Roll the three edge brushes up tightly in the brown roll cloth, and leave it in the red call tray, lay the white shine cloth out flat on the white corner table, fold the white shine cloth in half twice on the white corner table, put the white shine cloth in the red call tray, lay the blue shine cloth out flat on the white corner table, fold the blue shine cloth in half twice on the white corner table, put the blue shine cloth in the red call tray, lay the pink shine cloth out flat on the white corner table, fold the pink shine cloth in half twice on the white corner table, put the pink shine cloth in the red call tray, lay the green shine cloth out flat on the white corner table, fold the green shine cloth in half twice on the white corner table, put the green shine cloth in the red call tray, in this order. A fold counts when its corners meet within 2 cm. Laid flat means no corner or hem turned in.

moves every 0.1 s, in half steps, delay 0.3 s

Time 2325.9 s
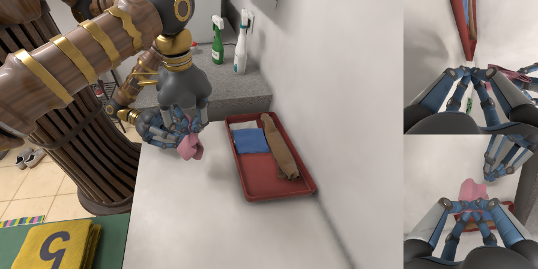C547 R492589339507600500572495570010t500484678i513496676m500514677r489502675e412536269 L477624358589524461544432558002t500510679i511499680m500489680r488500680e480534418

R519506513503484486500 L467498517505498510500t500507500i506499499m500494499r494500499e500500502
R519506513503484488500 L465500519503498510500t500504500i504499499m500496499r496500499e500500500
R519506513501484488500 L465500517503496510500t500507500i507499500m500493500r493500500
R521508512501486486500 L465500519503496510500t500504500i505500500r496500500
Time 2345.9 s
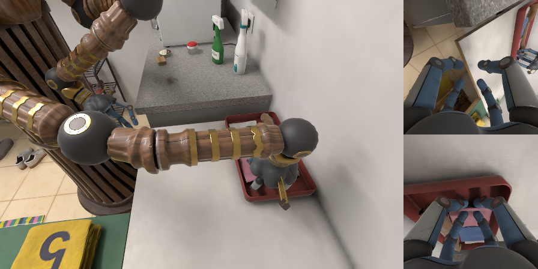C547 R548640327500597522429484569025t500478679i523500679m500523679r477500679e443564310 L420631380565574484568452555053t500536679i536500679m500463679r464500679e461523395

R496496502
R496494500
R498492498t500498500i502500500
R498490498t500496500i504500500m500504500r496500500
R496488500
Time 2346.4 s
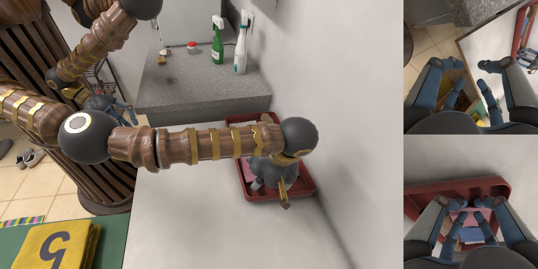C547 R548640327500597522430484569030t500475679i525500679m500525679r475500679e443564310 L420631380565574484568452555053t500536679i536500679m500463679r464500679e461523395

R496486498
R498484498t500498500i502500500m500502500r498500500e503486510
R498480498
R498476500
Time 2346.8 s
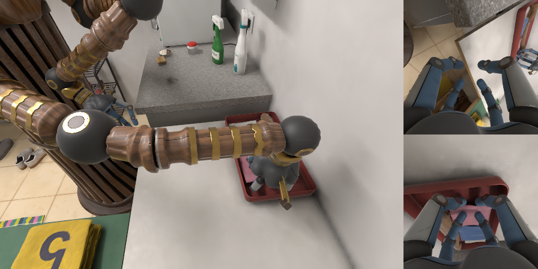C547 R548638326500597522430484569037t500472679i528500679m500529679r472500679e443563309 L420631380565574484568452555053t500536679i536500679m500463679r464500679e461523395

R496474500
R496470500
R494468498
R494466498t500498500i502500500m500502500r498500500
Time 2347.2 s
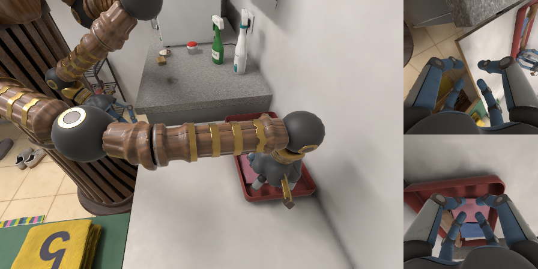C547 R548634325500598522430484569040t500470679i530500679m500529679r471500679e443560308 L420631380565574484568452555053t500536679i536500679m500463679r464500679e461523395

R492464497500502500500
R488462497498504500500
R479460494496506500500
R475460490496508500500
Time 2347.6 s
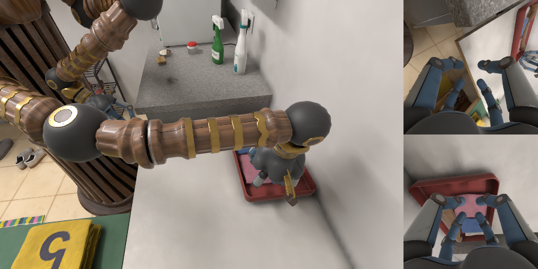C547 R547627324500598522430484570042t500469679i531500679m500531679r469500679e442557306 L420631380565574484568452555053t500536679i536500679m500463679r464500679e461523395

R473464486496508500500e483480469
R471470486496506500500t500498500i502500500m500502500r498500500
R464478481498506500500
R458484475498506502500
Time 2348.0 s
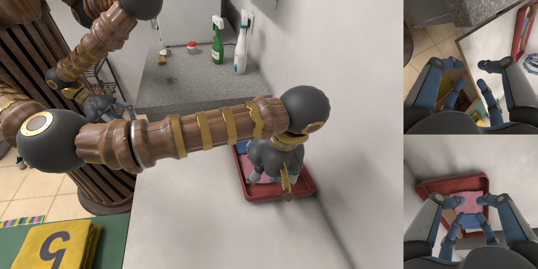C547 R543619322502598519434487574043t500468679i531500679m500531679r469500679e437553297 L420631380565574484568452555053t500536679i536500679m500463679r464500679e461523395

R447490468498506502500
R439490463498504500500
R435490459498504500500e447502442
R433490459498504502500e448500448
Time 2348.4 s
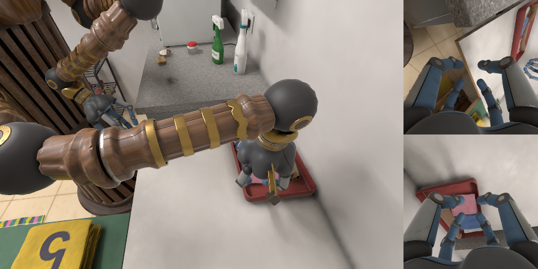C547 R534615316502599516438489577047t500466679i533500679m500533679r467500679e429552285 L420631380565574483568452555053t500536679i536500679m500463679r464500679e461523395

R437492461498504502500e454498456
R445494464
R456496473500502502500
R467496483500502502500
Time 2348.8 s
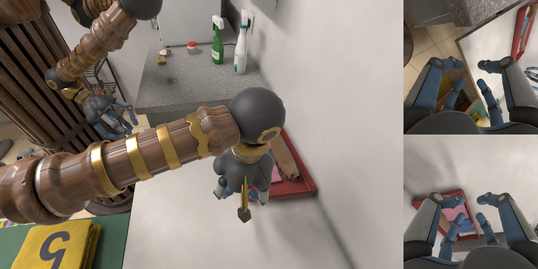C547 R520614306503599514440491580047t500466679i533500679m500533679r467500679e416552272 L420631380565574483568452555053t500536679i536500679m500463679r464500679e461523395

R481496491
hold
hold
hold
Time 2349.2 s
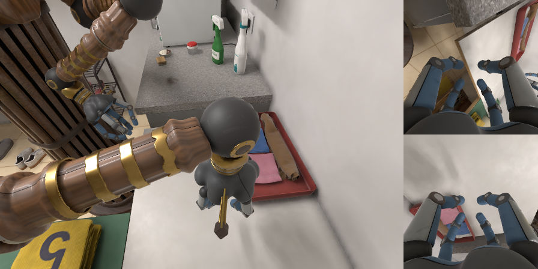C547 R513613301503599514441491580047t500466679i533500679m500533679r467500679e409552266 L420631380565574484568452555053t500536679i536500679m500463679r464500679e461523395

hold
R498498502
hold
R500498502
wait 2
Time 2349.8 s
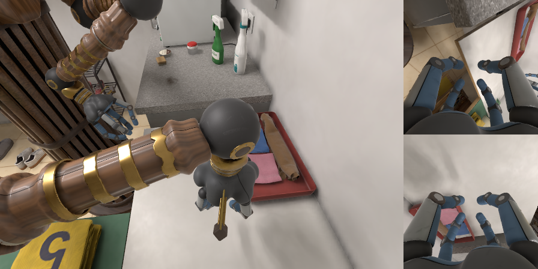C547 R513613301503599514441490580047t500466679i533500679m500533679r467500679e410552266 L420631380565574484568452555053t500536679i536500679m500463679r464500679e461523395

hold
R491498489498514500500t500496500i504500500m500504500r496500500
R484500475498528502500t500498500i502500500m500502500r498500500
R481502469498532502500t500493500i507500500m500507500r493500500e483498487
R481502469498530502500t500498500i502500500m500502500r498500500
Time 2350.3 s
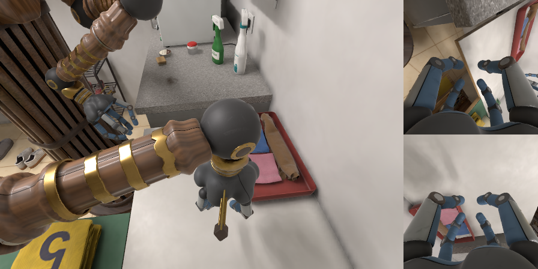C547 R513613301503599514442490581047t500466679i533500679m500533679r467500679e409552266 L420631380565574484568452555053t500536679i536500679m500463679r464500679e461523395

R484500471498530500500t500494500i507500500m500507500r493500500
R484500471498530500500t500499500i502500500m500502500r498500500
R482502471498530502500t500493500i507500500m500507500r493500500
R483502469498532502500t500498500i502500500m500502500r498500500
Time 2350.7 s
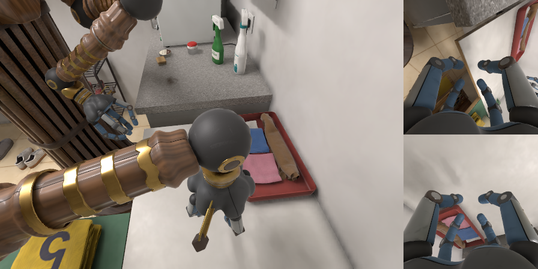C547 R509614293504599512463491593058t500461679i538500679m500538679r462500679e404552262 L420631380565574484568452555053t500536679i536500679m500463679r464500679e461523395

R483502469496532502500t500494500i507500500m500507500r493500500e485494491
R484500471496530502500t500499500i502500500m500502500r498500500
R482500471498530502500t500494500i507500500m500507500r493500500
R482502471498530502500t500498500i502500500m500502500r498500500
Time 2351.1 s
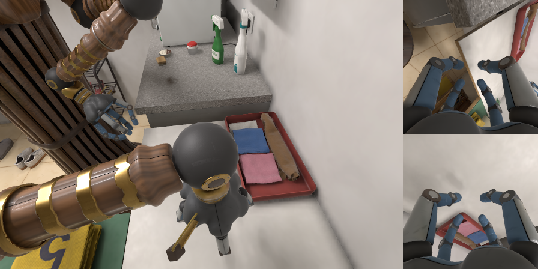C547 R506615286506599509487492599068t500456679i543500679m500543679r457500679e399552259 L420631380565574484568452555053t500536679i536500679m500463679r464500679e461523395

R484502471498530500500t500493500i507500500m500507500r493500500
R484502471498530500500t500499500i502500500m500502500r498500500
R484502471498530502500t500494500i507500500m500507500r493500500e490498495
R484500471498532502500t500499500i502500500m500502500r498500500e490496495
